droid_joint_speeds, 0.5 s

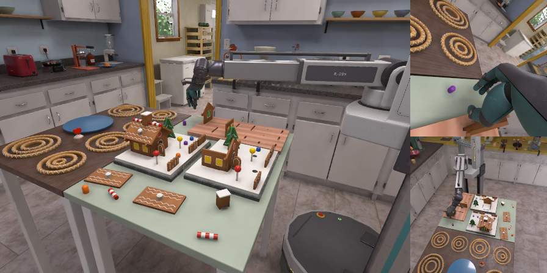R joints -36 89 284 -33 -73 60, 766 421 99, -4 -6 -100, 94 -33 -2, 32, tips 15 24 122, 24 71 123, 6 72 123, -9 31 78, -19 32 70. Torso joints 687. Base. Camera -118 1189 452, 65 -64 -41, -69 -72 1

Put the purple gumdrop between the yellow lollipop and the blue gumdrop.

[0.09, -0.15, 0.032, 0.26, 0.52, -0.54, 0.65, 0.000, 0.000, 0.000, 0.000, 0.000, 0.000, 0.000, 0.000, 0.000, 0.000, 0.000, 0.000, 0.000, 0.000, 0.000, 0.000, 0.000, 0.000, 0.000]
